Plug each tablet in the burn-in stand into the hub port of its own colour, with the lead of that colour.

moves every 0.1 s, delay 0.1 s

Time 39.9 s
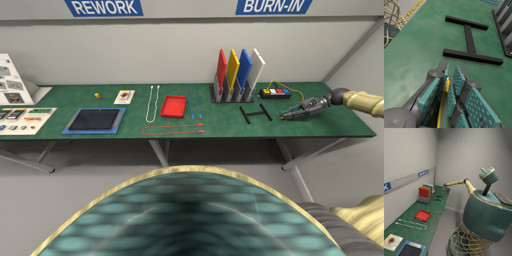C554 R635644377419559498498500600011e678558268

R500488500
R499475500
R494463503500500498500
R487456506499500496500
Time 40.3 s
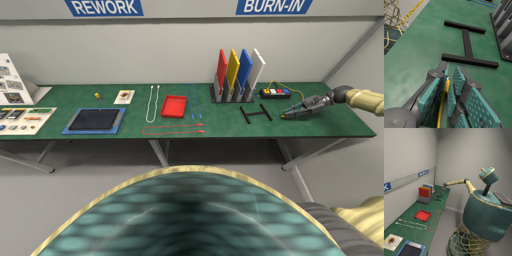C554 R635637377419559499498500600011e679557265

R478455511498500491500
R470459514497500486500e492469512
R465461515497499483500e487460519
R463463516497499482500e482454523
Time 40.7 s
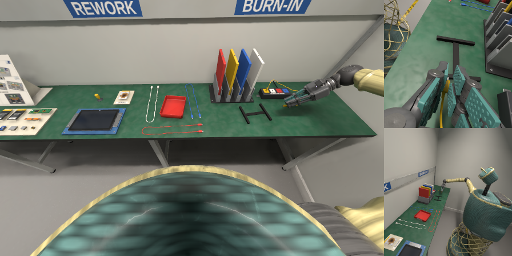C554 R623618382430571497498503600011e672543269

R462463516497499482500e478452525
R462464515498499483500
R463464514498499483500
R465464513498499483500
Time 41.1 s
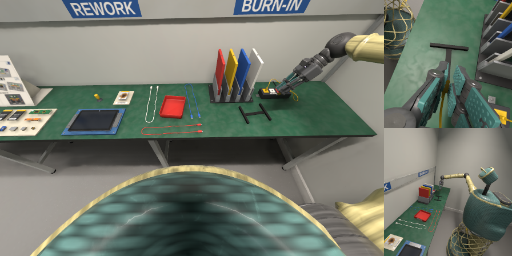C554 R607602388451587493498507600011e659518281

R466465513499499483500e465457522
R468467513499499484500
R470467512499499484500
R472468512500498484500e452457519
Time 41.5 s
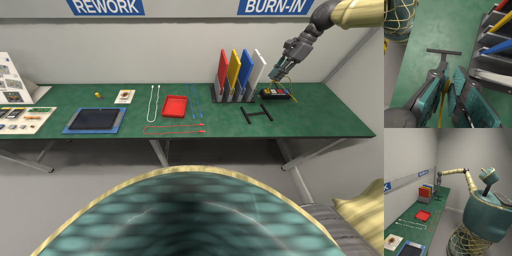C554 R596586394476597490499510600011e646496291

R467467512500498484500e449461519
R461466513501498483500e444462519
R460467515501498482500e440465519
R462469518502498482500e438469520
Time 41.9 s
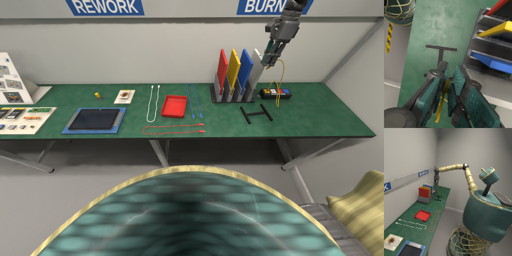C554 R581572399502600491499509600011e621479299

R463474522502498483500e436475521
R462477526503498483500e434482523
R464486532503499482500e433490527
R468496538504499482500e432499533
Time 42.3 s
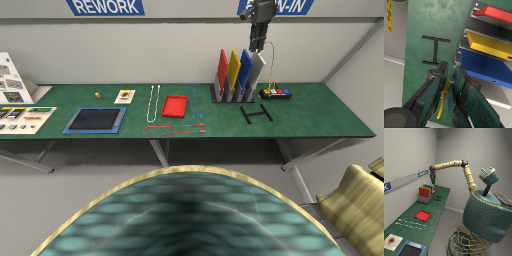C554 R564561410528596495498506600011e591471309

R474510541504499482500e436508535
R479520541504499483500e440516536
R486526533504499486500e452518531
R493529523503499489500e468517524
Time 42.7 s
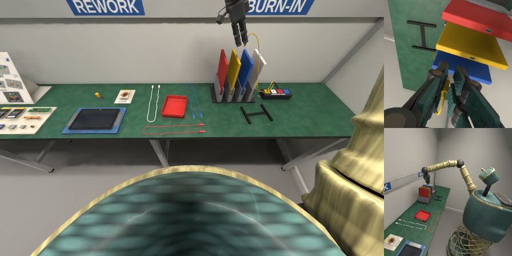C554 R553566427551586500498502600011e566477324

R499525514502499494500
R501519510
R501510505
hold
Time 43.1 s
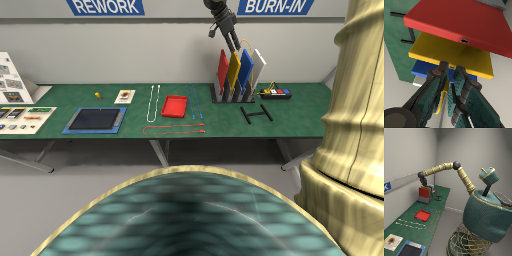C554 R552576433558581502497500600011e560482330

hold
hold
hold
R501500500
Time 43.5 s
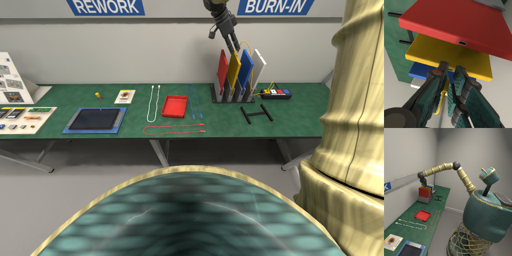C554 R552576433558582502497499600011e561482329

R501500500
R501500500
hold
hold
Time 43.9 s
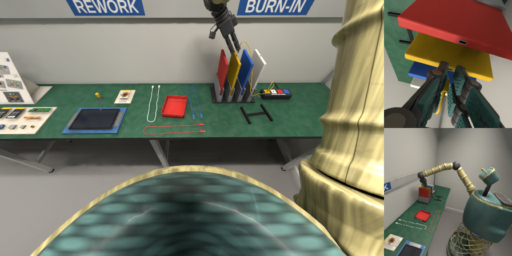C554 R552576433558582502497499600011e561482330

hold
R499501500
R499504501
R499505501
R499505501
R499504501
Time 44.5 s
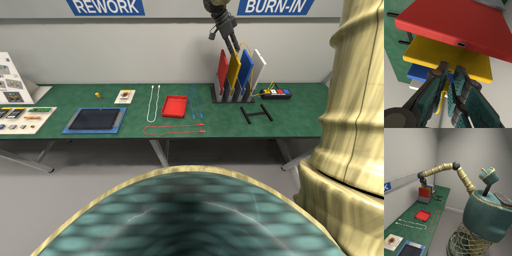C554 R552578434558582502497499600011e560483330

R500505500
R500504500
R500503500
R500502500
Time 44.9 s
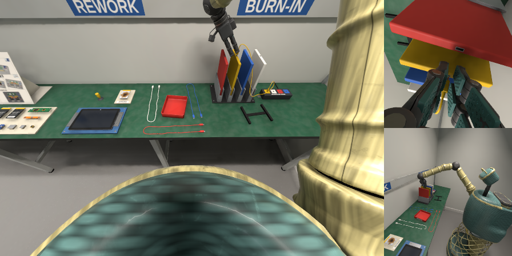C554 R552580434558582502497499600011e560484331

R499503499
R499504499
R500505500
R500506500e503504503
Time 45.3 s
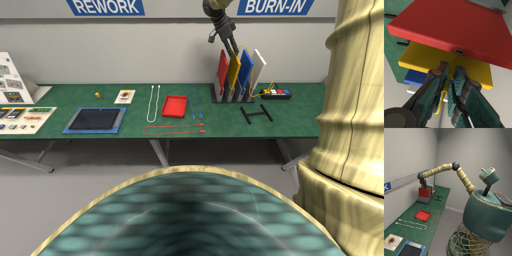C554 R552581434558581502497499600011e559484331

R500507500e504504503
R500508500
R500508500
R500508500
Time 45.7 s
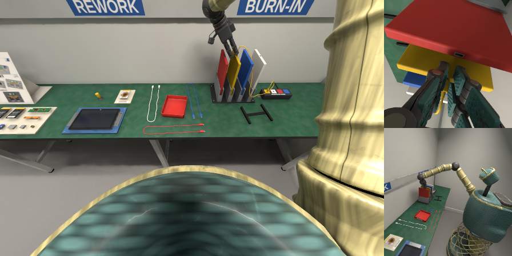C554 R552582434559581502497499600011e560485332

R500510500
R501511500
R500501501500500501500
hold
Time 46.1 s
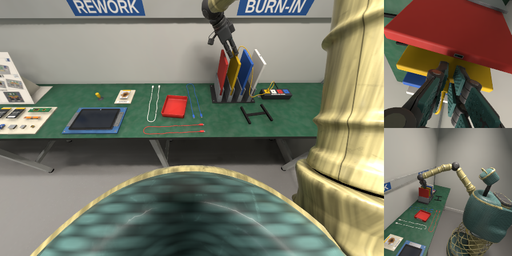C554 R552582434560580503497499600012e559485332

R501500500
R500501500500500501500
hold
hold
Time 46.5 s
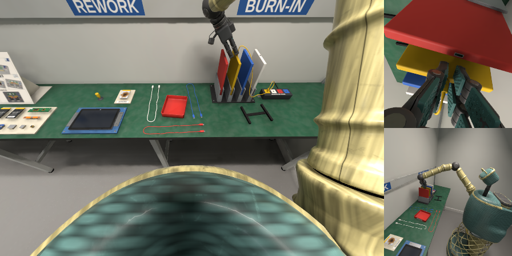C554 R552582434559581502497499600012e559485332

R500500500500500501500
R500499500
hold
hold
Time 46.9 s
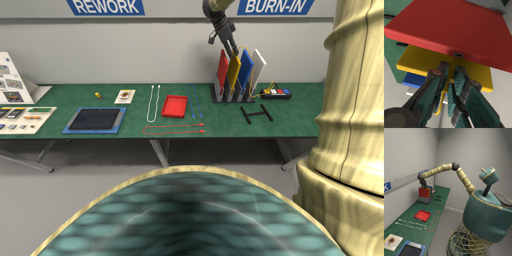C554 R552582434558581502498499600012e559484332

hold
hold
R500499500
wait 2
R499498500500500500520
hold
